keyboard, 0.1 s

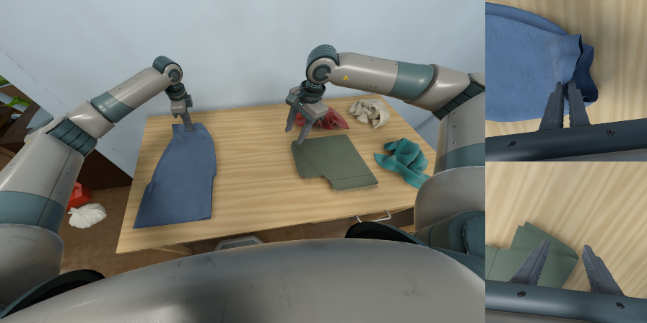R 199 472 423, 0 100 0, -47 0 88, 60. L -242 543 529, 0 100 1, -15 -1 99, 9. Base. Head -9 57. Camera 1435, 0 84 54, 100 0 0

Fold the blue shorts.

L> d1 r9 s7 i2 x3
